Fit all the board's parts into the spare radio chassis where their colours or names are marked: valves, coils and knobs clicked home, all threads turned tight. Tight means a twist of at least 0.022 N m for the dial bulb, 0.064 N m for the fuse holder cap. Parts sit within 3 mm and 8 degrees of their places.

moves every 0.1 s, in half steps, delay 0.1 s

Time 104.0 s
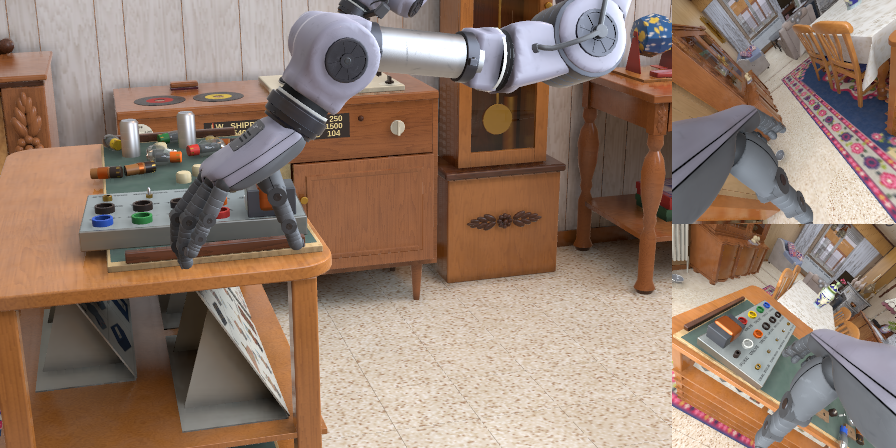C518 R495589723500600500402500478096t515488623i526605624m505606625r484606622l460602603e581504766 L472589499500600500598500522096t515512623i526395624m505394625r484394622l460398603e567544541

hold
R492500495 L504494507499500503500
R480500486 L510484517497500507500
R461500475 L523470533496500512500
R445498463 L532456548495500519500
R438498456 L539446560492502526500
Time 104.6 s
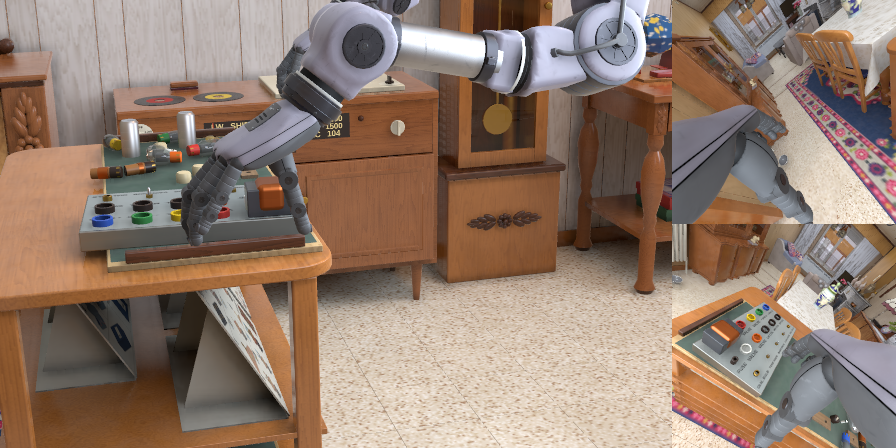C518 R488589719500600500402500478096t515488623i526605624m505606625r484606622l460602603e584516760 L475584504493600497597507522096t515512623i526395624m505394625r484394622l460398603e573547542

R433500452 L546438572492502529500
R442500458 L551434579491502531500
R461498470 L550432578491502531500
R480498486 L549434580493504530500
R492500495 L548434579493504530500
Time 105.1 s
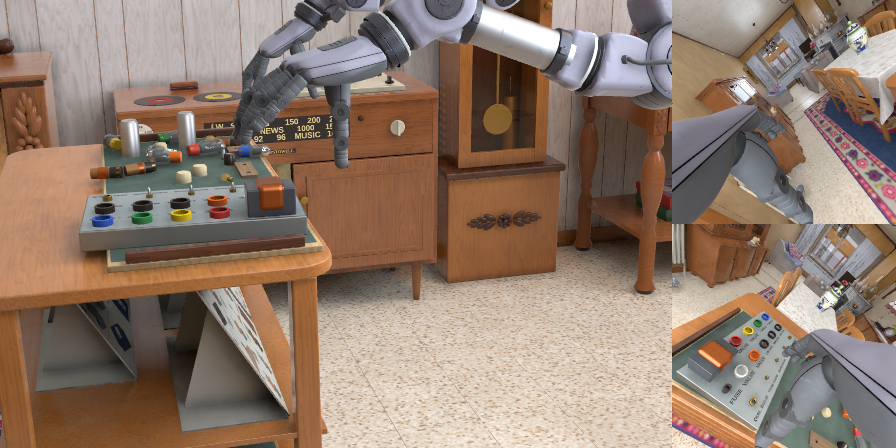C518 R474589709500600500402500478096t515488623i526605624m505606625r484606622l460602603e577542737 L487566523466593489591536518096t515512623i526395624m505394625r484394622l460398603e598554552

R498500501 L546438572493502530500
L541446564492502526500
L530456550494502520500
L520470532497502514500
L510484517498502508500
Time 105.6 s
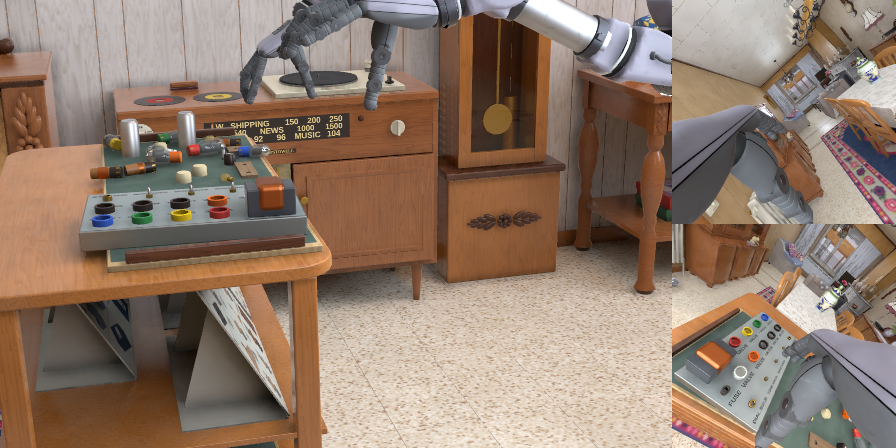C518 R474589709500600500402500478096t515488623i526605624m505606625r484606622l460602603e576543736 L497551540445582483581557514096t515512623i526395624m505394625r484394622l460398603e613556574

hold
hold
hold
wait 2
Rr501490501l500498501
Rr504458494l505476507
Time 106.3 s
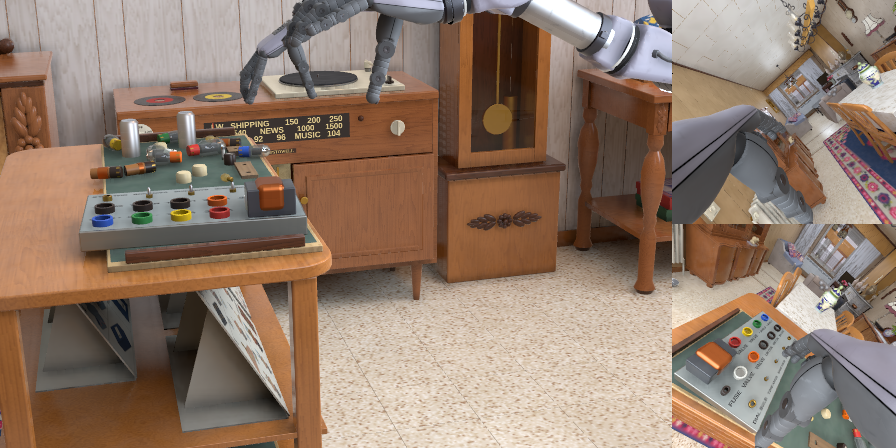C518 R474589709500600500402500478096t515488623i526605624m505606625r484606622l460602603e576543736 L498549541443580483580559513096t515512623i526395624m505394625r484394622l460398603e615556577

Rr505436467l511447495
Rr504447447l512439467
Rr501476456l508460453
Rr500496477l502488464
Rr500499493l499501484
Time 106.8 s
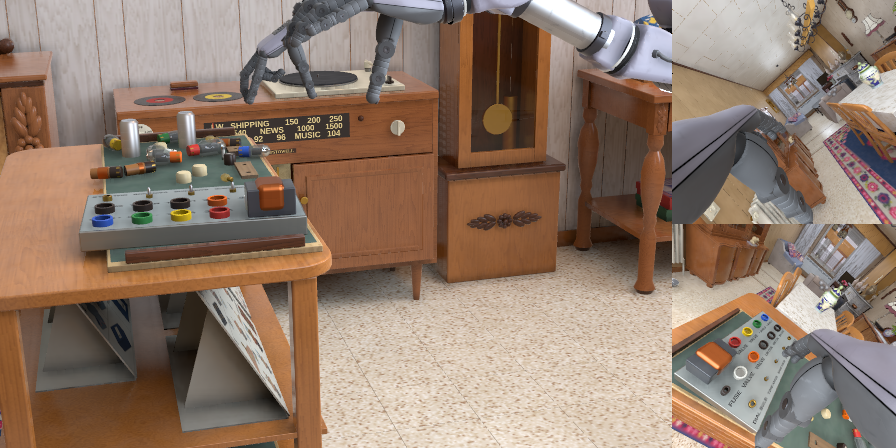C518 R474589709500600500402500478096t515488623i526605624m505606625r489539575l473537577e576543736 L498549541443580483580559513096t515512623i526395624m505394625r484394622l460398603e615556577

Rr500500495l500501494
B501496502
B502485506
B504471511
B507458516
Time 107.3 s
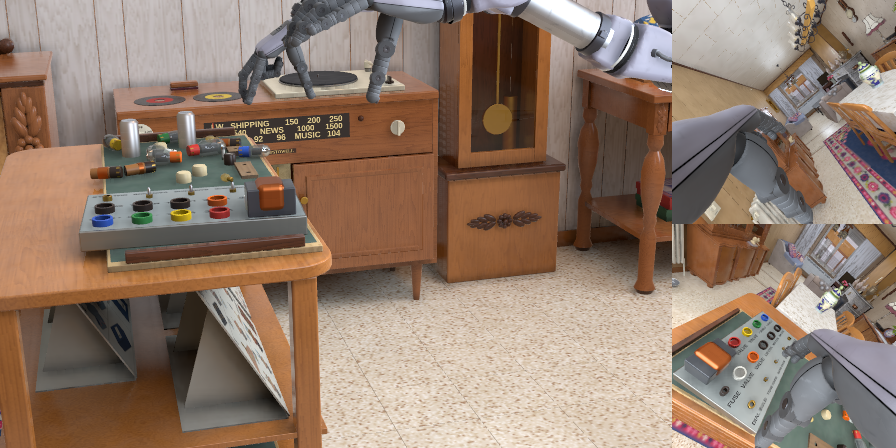C518 R473589709500600500403500478096t515488623i526605624m505606625r489540567l473538560e574543738 L498549542443580483580559513096t515512623i526395624m505394625r484394622l460398603e614556579

B509448521
B509443523
B509442523
B509446522
B508453519
